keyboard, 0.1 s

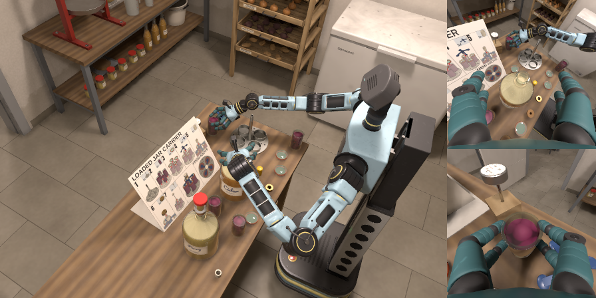R 5 1355 1342, -82 56 -11, -13 0 99, 47, tips 19 -31 130, 19 32 131, -19 32 131, -19 -31 131. L 95 1099 924, 1 60 80, 97 -21 14, 112, tips 19 66 131, 19 -66 131, -19 -66 131, -19 66 131. Base. Camera 2198, 3 76 65, 100 -4 0

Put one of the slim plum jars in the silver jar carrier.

R> d8 r9 w3 x15
